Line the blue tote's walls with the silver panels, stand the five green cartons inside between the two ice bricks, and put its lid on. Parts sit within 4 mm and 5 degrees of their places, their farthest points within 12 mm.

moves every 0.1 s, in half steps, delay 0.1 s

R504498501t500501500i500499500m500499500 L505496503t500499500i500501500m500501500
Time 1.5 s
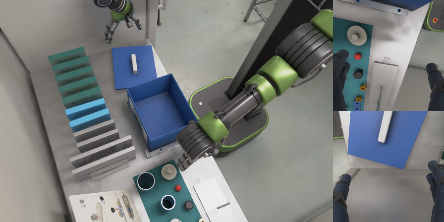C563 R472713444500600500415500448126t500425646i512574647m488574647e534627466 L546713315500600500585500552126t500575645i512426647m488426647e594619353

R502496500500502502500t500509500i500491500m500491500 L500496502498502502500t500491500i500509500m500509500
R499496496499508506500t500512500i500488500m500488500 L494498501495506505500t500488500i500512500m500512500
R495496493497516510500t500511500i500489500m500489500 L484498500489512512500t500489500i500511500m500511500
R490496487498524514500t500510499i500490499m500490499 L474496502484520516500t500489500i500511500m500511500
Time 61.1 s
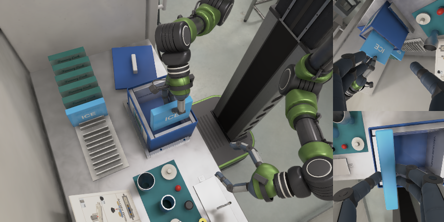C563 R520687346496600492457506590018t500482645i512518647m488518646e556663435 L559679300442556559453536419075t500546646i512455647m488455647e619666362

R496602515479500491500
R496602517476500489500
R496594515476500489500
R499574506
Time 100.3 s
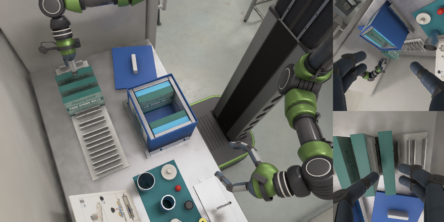C563 R428708394494600497457500590033t500475645i512525646m488525646e507639437 L558679300442556559453536419075t500546646i512455647m488455647e619666362

hold
hold
hold
hold
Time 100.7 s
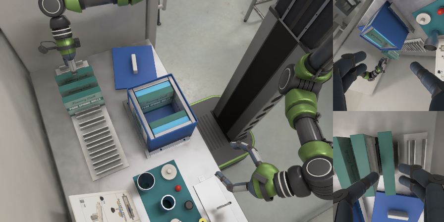C563 R428708394494600497457500590033t500475645i512525646m488525646e506639437 L559679300442556559453536419075t500546646i512455647m488455647e619666362

R502508502
R502518502
R502534502
R502542502
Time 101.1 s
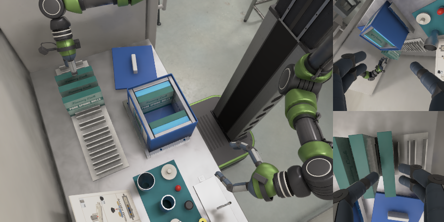C563 R428710394494600497457500590033t500475645i512525646m488525646e506639437 L559679300442556559453536419075t500546646i512455647m488455647e619666362

R502542502
R502534502t500503500i500496500m500497500
R502522500i500495500m500496500
R504512499t500504500
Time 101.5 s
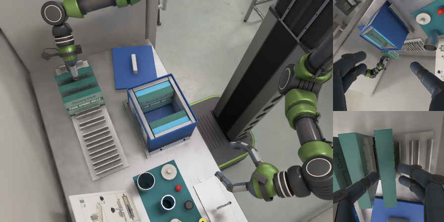C563 R428717394494600497457500590031t500476645i512523646m488524646e504636436 L559679300442556559453536419075t500546646i512455647m488455647e619666362

Rt500503500i500495500m500496500
Rt500503500i500495500m500496500
Rt500499500i500499500
Ri500501500m500496501
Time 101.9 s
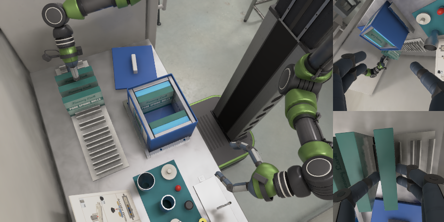C563 R428718393494600497457500590024t500478645i512519647m488520646e503635436 L559679300442556559453536419075t500546646i512455647m488455647e619666362

Rt500502500i500497499m500499500
Rt500509498i500493498m500496499
Rt500514495i500489496m500492496
R502494502t500514495i500489496m500491496
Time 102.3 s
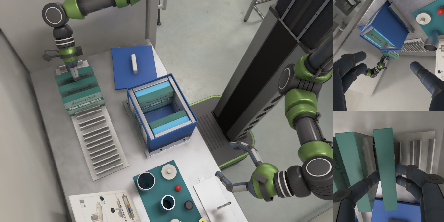C563 R428718393494600497457500590022t500479645i512518646m488518647e503635436 L559679300442556559453536419075t500546646i512455647m488455647e619666362

R502480502i500488496m500490496
R502462502
R504432499
R510406499
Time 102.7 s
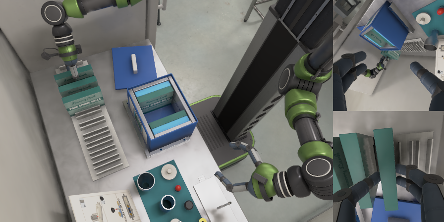C563 R428715393494600497457500590020t500481644i512518646m488518646e504637436 L558679300442556559453536419075t500546646i512455647m488455647e619666362

R519382493
R531372492
R541370486
R550374483
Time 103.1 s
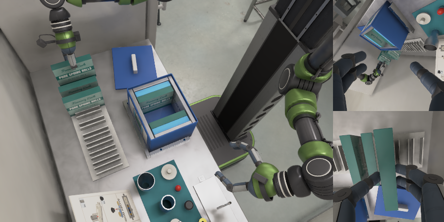C563 R431696392493600497457500590020t500481644i512518646m488518646e509642437 L559679300442556559453536419075t500546646i512455647m488455647e619666362

R569396474502500500500
R590422467
R612456461
R623480457502500500500
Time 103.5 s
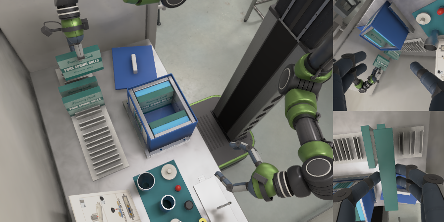C563 R443679388493600498457499590020t500481644i512518646m488518646e516646436 L558679300442556559453536419075t500546646i512455647m488455647e619666362

R629496454
R631502454502500500500
R629504454
R629504454502500500500
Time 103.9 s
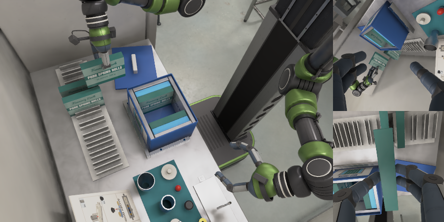C563 R464679380492600499457498590020t500481644i512518646m488518646e529655435 L559679300442556559453536419075t500546646i512455647m488455647e619666362

R629504454
R629502454
R629502454502500500500
R629502454
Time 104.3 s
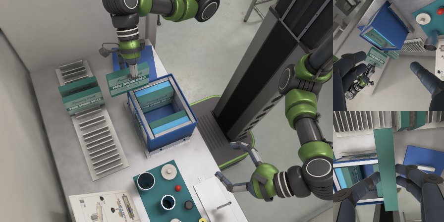C563 R486680372492600500457497590020t500481644i512518646m488518646e543660436 L559679300442556559453536419075t500546646i512455647m488455647e619666362

R623502457
R614502460500500500500
R591500469
R568500479500500500500
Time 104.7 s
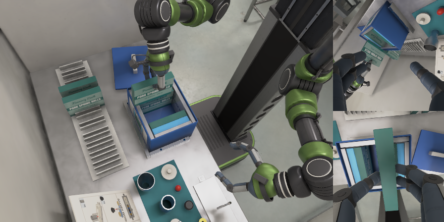C563 R506680364492600501457496590020t500481644i512518646m488518646e553663438 L559679300442556559453536419075t500546646i512455647m488455647e619666362

R539500489
hold
hold
hold
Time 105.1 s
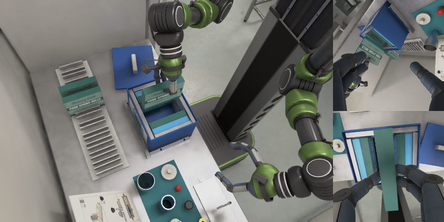C563 R512681362492600501457495590020t500481644i512518646m488518646e556664439 L559679300442556559453536419075t500546646i512455647m488455647e619666362

R502512502500500502500
R502530502502500502500
R504558499507500505500
R504578499509500507500
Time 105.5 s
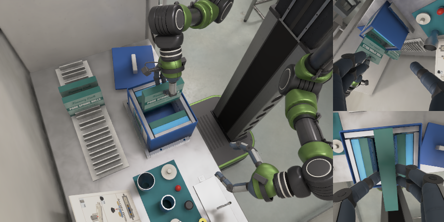C563 R512684362491600502457494590020t500481644i512518646m488518646e557664439 L559679300442556559453536419075t500546646i512455647m488455647e619666362

R503594495513500508500
R505602493515500508500
R507602491517500508500
R507596493515500508500
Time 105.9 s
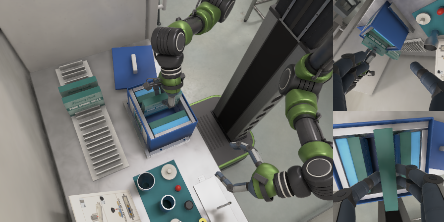C563 R513700361487599510458485590020t500481644i512518646m488518646e559664441 L559679300442556559453536419075t500546646i512455647m488455647e619666362

R502574502511500507500
R499552510
R498530512
R497516508
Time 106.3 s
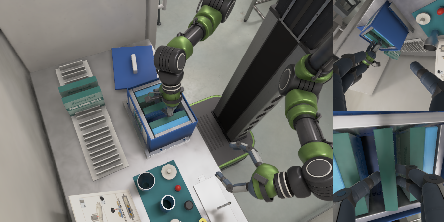C563 R513713361484597516459478588020t500481644i512518646m488518646e560664440 L559679300442556559453536419075t500546646i512455647m488455647e619666362

R499506504
R500504502t500509497i500491497m500492497
R502502502t500503499i500497499m500497499
Rt500499500i500501500m500501500
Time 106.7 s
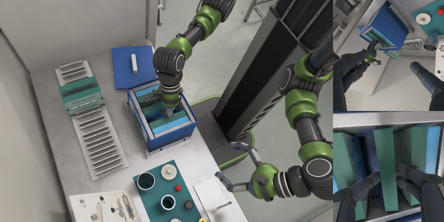C563 R512714361484597516459478588020t500480644i512518646m488518646e560664441 L559679300442556559453536419075t500546646i512455647m488455647e619666362

Rt500498500i500502500m500502500
Rt500498500i500502500m500502500
hold
R501498504i500501500m500501500
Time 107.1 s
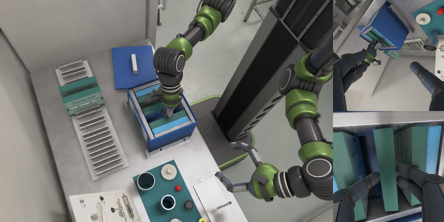C563 R513715361484597516459478588025t500478645i512520646m488520646e560664441 L559679300442556559453536419075t500546646i512455647m488455647e619666362

R501492506504500501500
R499484508509500505500i500501500m500501500
R498478512511500507500i500502500m500501500
R496478515511500507500t500499501m500502500
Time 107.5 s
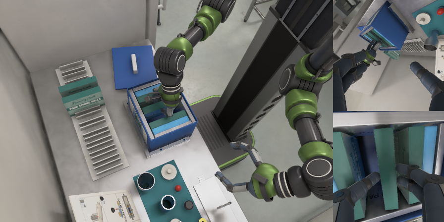C563 R512713362482597519459475588026t500478645i512521647m488521646e560664440 L559679300442556559453536419075t500546646i512455647m488455647e619666362

R493482521509500505500
R491488523i500501500
R493494521
R496498513502500500500
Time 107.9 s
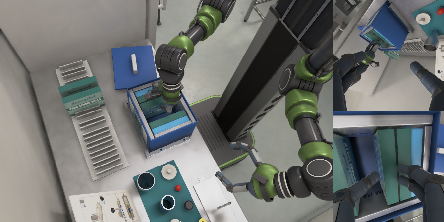C563 R511711365480595523460470586029t500476645i512523647m488523646e560664440 L559679300442556559453536419075t500546646i512455647m488455647e619666362

hold
hold
hold
hold
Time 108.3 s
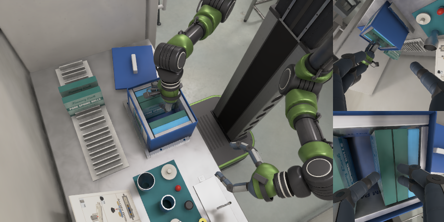C563 R511711366480595524459469586029t500476645i512523647m488523646e560664440 L559679300442556559453536419075t500546646i512455647m488455647e619666362

R501488504
R499474504
R489452506498500500500
R477438507498500498500t500498500i500502500m500502500
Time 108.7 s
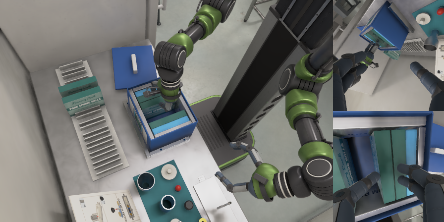C563 R511709366480595524459469586029t500476645i512523647m488523646e560664440 L559679300442556559453536419075t500546646i512455647m488455647e619666362

R453442512495500497500
R430458518493500495500
R404478523491500493500
R386492526489500493500
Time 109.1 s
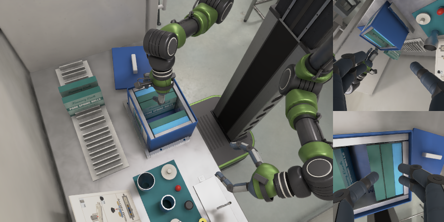C563 R502700368482596521459473587033t500475646i512524647m488524646e556663438 L559679300442556559453536419075t500546646i512455647m488455647e619666362

R375498529489500493500
R371502532487500494500
R371502532487500494500
R373506531487500492500
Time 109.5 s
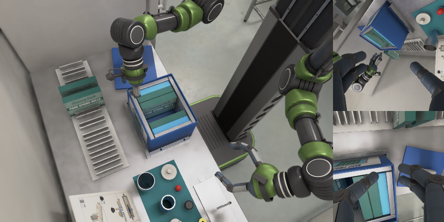C563 R481700372486598515458481589033t500475646i512525647m488525646e547661435 L559679300442556559453536419075t500546646i512455647m488455647e619666362

R373510531487500492500
R375516531487502494500
R375520529487502494500
R377524529487500494500
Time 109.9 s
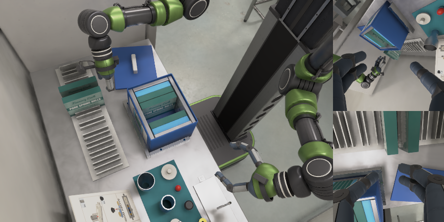C563 R460702376492599507457490590033t500475646i512525647m488525646e532655433 L559679300442556559453536419075t500546646i512455647m488455647e619666362

R381524528489500493500
R391522527489500493500
R414516522491500495500
R440510516
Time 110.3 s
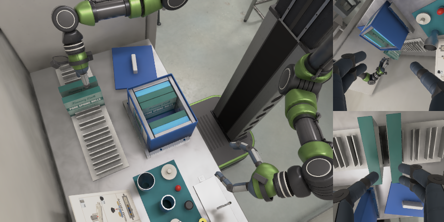C563 R440706381496600501457498590033t500475646i512525647m488525646e515645431 L559679300442556559453536419075t500546646i512455647m488455647e619666362

R469504510496500501500
hold
hold
hold
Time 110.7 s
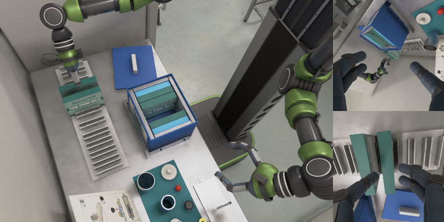C563 R434707382497600498457500590033t500475646i512525647m488525646e507638431 L559679300442556559453536419075t500546646i512455647m488455647e619666362

hold
hold
hold
R502508500
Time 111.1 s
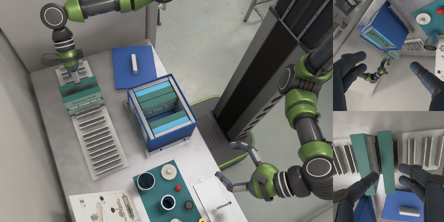C563 R434707382497600498457500590033t500475646i512525647m488525646e508638431 L559679300442556559453536419075t500546646i512455647m488455647e619666362

R502520500
R502534502
R502540502
R500540502
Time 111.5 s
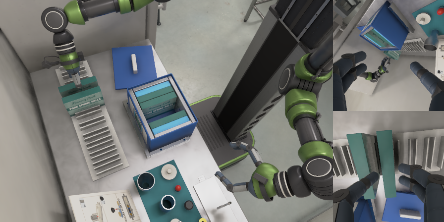C563 R434711382497600498457500590033t500475646i512525647m488525646e507637431 L559679300442556559453536419075t500546646i512455647m488455647e619666362

R502534502t500504500i500496500m500497500
R502522502t500505500i500495500m500496500
R502512500500500500500t500505500i500495500
Rt500505500i500495500m500496500
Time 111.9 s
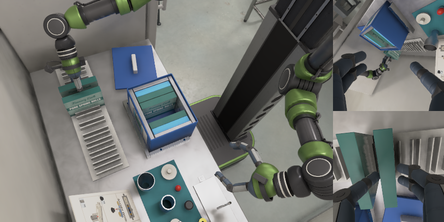C563 R433717382497600498457500590027t500478646i512521647m488522646e505635430 L559679300442556559453536419075t500546646i512455647m488455647e619666362

Rt500499500i500495500m500496500
Ri500499500m500496501
Rm500499501
Rt500508498i500497499m500498499
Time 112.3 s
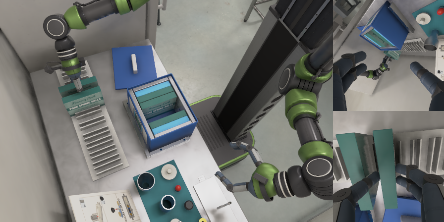C563 R433717382497600499457500590024t500477646i512519647m488519647e504634429 L559679300442556559453536419075t500546646i512455647m488455647e619666362

Rt500514496i500492498m500495498
R504498501t500516494i500488496m500490496
R504494501t500514495m500489496
R504480501i500487496m500488496
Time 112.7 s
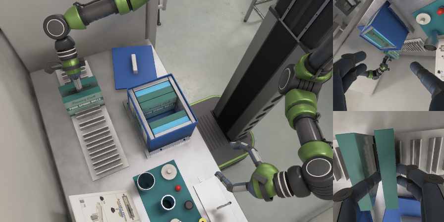C563 R433717382497600499457500590020t500482645i512519647m488519647e504634429 L559679300442556559453536419075t500546646i512455647m488455647e619666362

R504458501
R506426499i500487495
R510396499
R522374495
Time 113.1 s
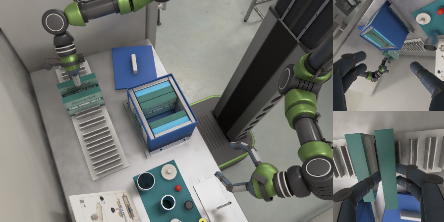C563 R434710381497600499457500590020t500482645i512518647m488518646e506637430 L558679300442556559453536419075t500546646i512455647m488455647e619666362

R533364493
R545364488
R557374486
R582402477
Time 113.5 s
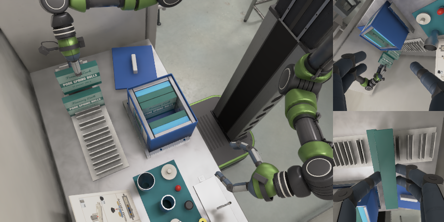C563 R439688380496600498457500590019t500482645i512518646m488518646e512642431 L559679300442556559453536419075t500546646i512455647m488455647e619666362

R607436469
R626468463
R636488459
R640500459
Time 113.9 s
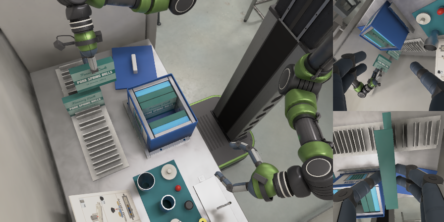C563 R456678375496600499457500590019t500482645i512518646m488518646e521649431 L559679300442556559453536419075t500546646i512455647m488455647e619666362

R640504461
R638504461
R638504461
R638504459
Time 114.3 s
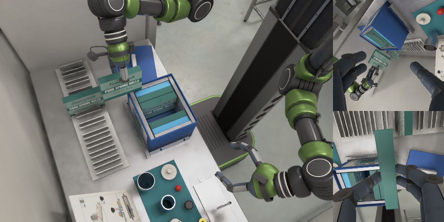C563 R480679367496600499457500590019t500482645i512518646m488518646e536656432 L559679300442556559453536419075t500546646i512455647m488455647e619666362

R638504461502500500500
R634502462
R626502465
R601502472
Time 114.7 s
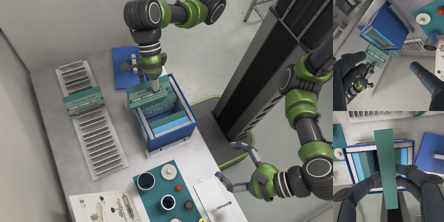C563 R500680361496600500457499590019t500482645i512518646m488518646e548661434 L559679300442556559453536419075t500546646i512455647m488455647e619666362

R574502482
R541498490
R520498497
hold
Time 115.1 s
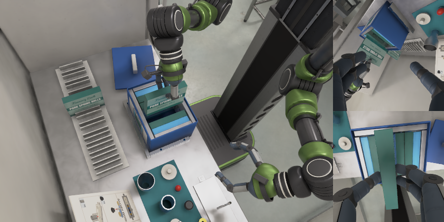C563 R515680357496600500457498590019t500482645i512518646m488518646e554663436 L559679300442556559453536419075t500546646i512455647m488455647e619666362

hold
hold
R502510502
R502526500498500500500
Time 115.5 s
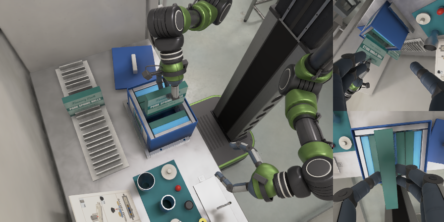C563 R515680357496600500457499590019t500482645i512518646m488518646e555663436 L559679300442556559453536419075t500546646i512455647m488455647e619666362

R502550498
R503568495
R505580495
R505586493
